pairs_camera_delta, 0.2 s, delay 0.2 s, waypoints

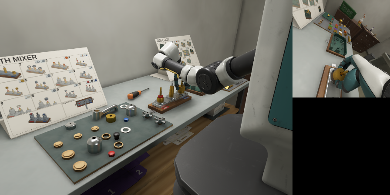R 187 -56 1063, -3 92 39, 88 -16 44, 33, tips 15 23 124, 24 71 125, 6 70 125, -10 41 57, -21 41 52. Base. Camera 434, 2 -92 -39

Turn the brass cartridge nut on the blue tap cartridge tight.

position x=+1 y=-1 z=+0 rotation rx=+0.4 ry=-16.2 rz=-6.9 grip=+8 thumb thumb_x=+0 thumb_y=-4 thumb_z=+0 index index_x=+0 index_y=+4 index_z=+0 middle middle_x=+0 middle_y=+4 middle_z=+0 ring ring_x=+0 ring_y=-1 ring_z=+0 little little_x=+1 little_y=-1 little_z=+2 | base forward=+0 left=+0 turn_left=+0.0
